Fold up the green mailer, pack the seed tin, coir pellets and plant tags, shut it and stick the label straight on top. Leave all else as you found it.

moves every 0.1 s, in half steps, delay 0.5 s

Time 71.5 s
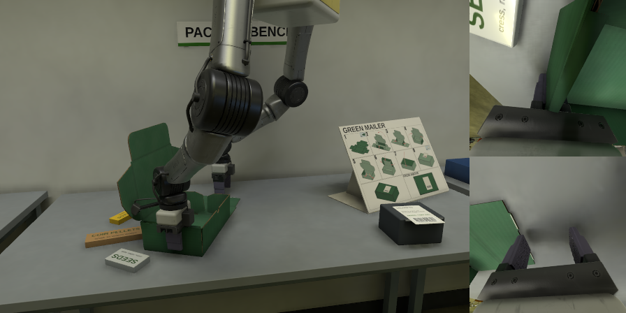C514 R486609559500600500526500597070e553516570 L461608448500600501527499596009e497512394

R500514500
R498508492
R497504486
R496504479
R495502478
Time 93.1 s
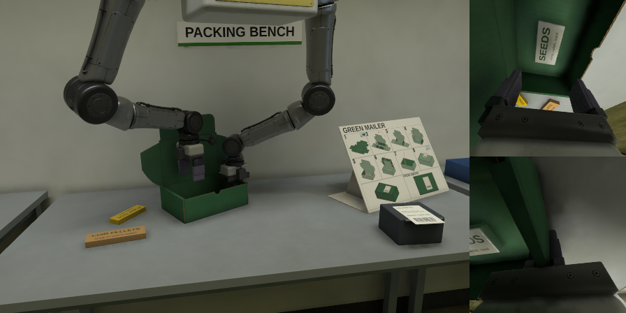C514 R499607544500600500580500560009e568520527 L461581518500600500558500419085e413513459

L377504447500512500500
L370504475500510500500
L369508508500510500500
L379514543500512500500
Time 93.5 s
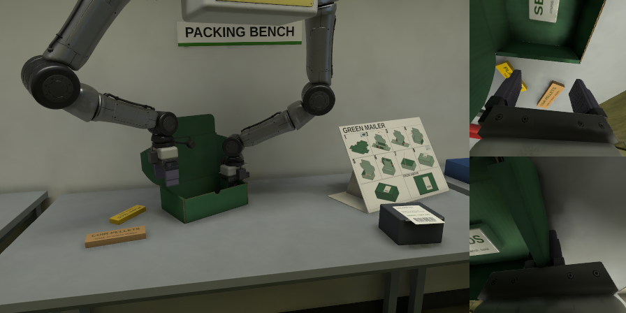C514 R499607543500600500580500560009e568520527 L443581500500600500553500415085e398502445

L397518560499512502500
L437526531500510500500
R502500501500502500500 L475530482500510500500
L516526432500510500500
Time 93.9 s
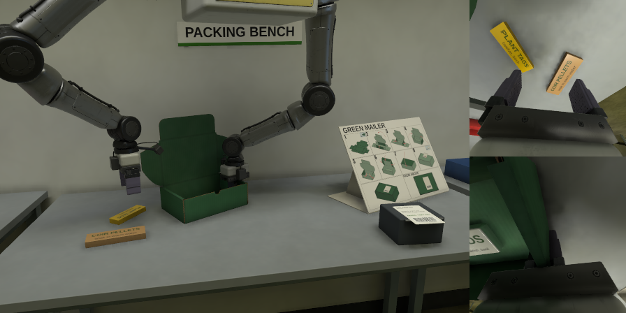C514 R499607543500600500580500560009e568520527 L417582491500600500546500411085e384487437

R501500498 L538518412499510502500
L550514406500508500500
L549518413500508500500
L542528423500506500500
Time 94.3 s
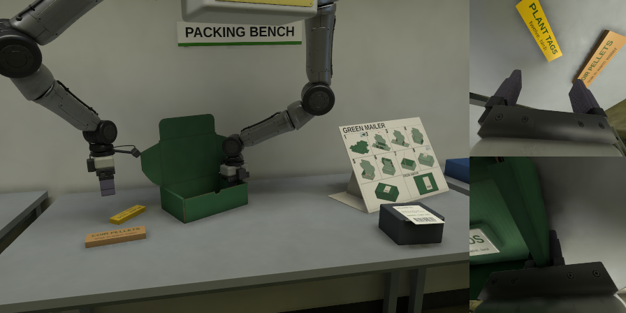C514 R499607544500600500580500560009e568520527 L399587499501600500539500408085e380484443

L536542435500504500500
L521562459
L511570481
L503548497
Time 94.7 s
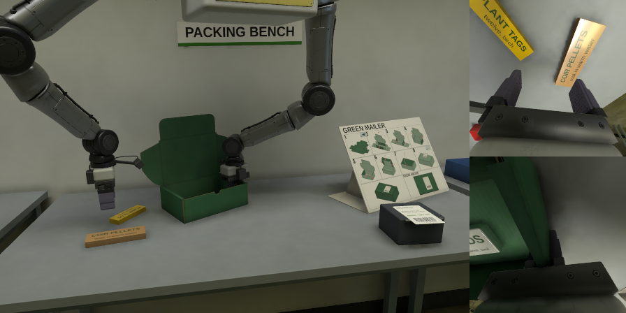C514 R499607543500600500581500559009e568520527 L407590481500600500532500405085e381482436

hold
hold
hold
L502516501500500500465
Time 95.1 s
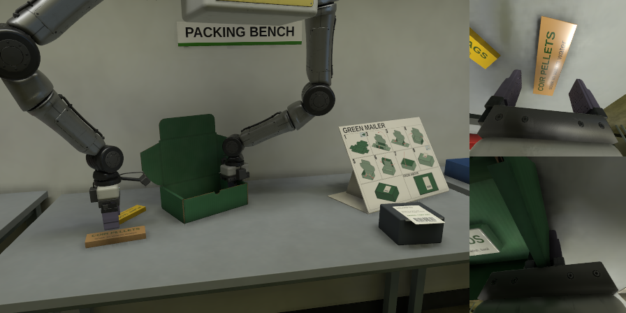C514 R499607543500600500581500559009e568520527 L413601470500600500530500405085e386486431

L503532499
L505532498
L503520499
L500510500
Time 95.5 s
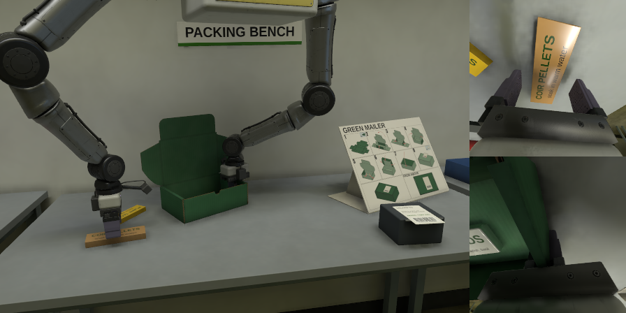C514 R499607543500600500581500559009e568520527 L413605470500600500530500405085e389490432

hold
hold
hold
L500500500500500500497
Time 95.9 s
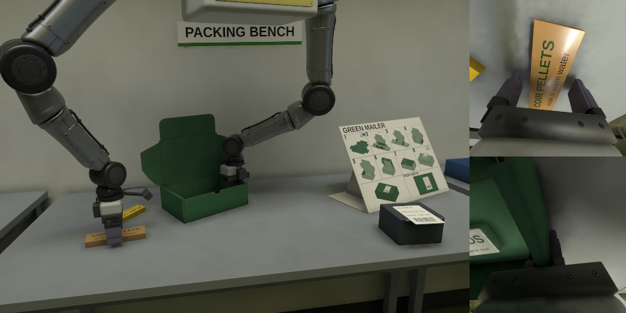C514 R499607543500600500581500559009e568520527 L414610469500600500530500405077e392493434

hold
hold
L500466500
L499432502
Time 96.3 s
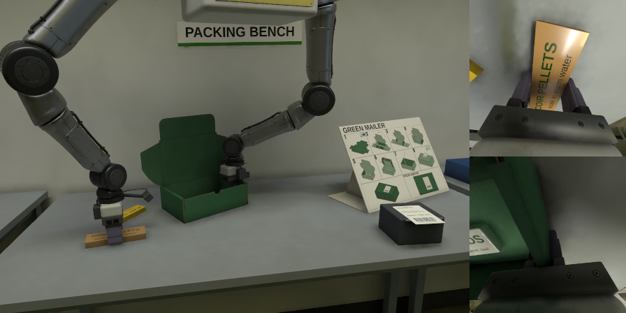C514 R499607543500600500581500559009e568520527 L414611470500600500530500405052e393494434

L497412505500498500500
L501414516500496500500
L506426545500492500500
L509444575500488500500
L523464599500488500500
L540476604500486500500
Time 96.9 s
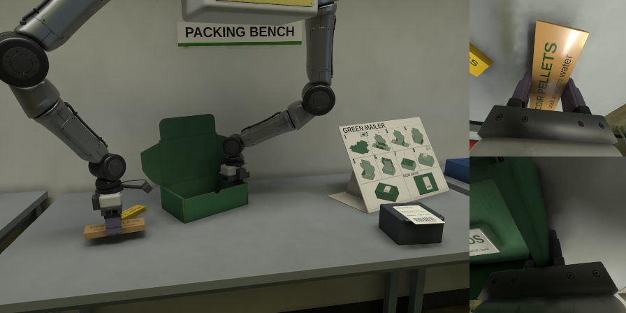C514 R499607543500600500581500559009e568520527 L413602470500600500530500405051e389490432

L574474583501486498500
L603470554500486500500
L619476544500486500500e550558530
L622486556500484500500e562568542
